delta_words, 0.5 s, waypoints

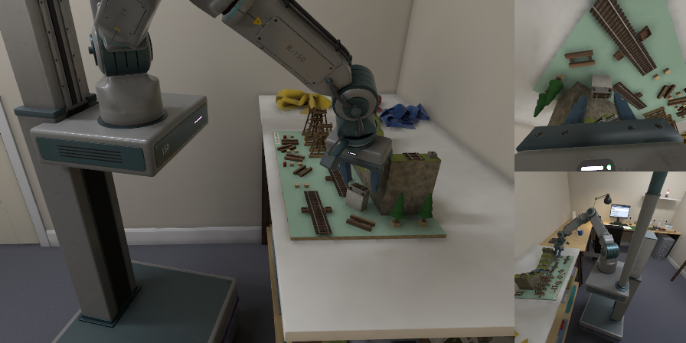R 213 365 642, 26 91 32, -79 0 62, 50. Base. Camera 440, 0 47 88, 100 0 0

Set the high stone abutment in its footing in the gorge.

R left 4 down 27 away 1 tipnear 5 cw 11 tipleft 6 open 4 B500500500
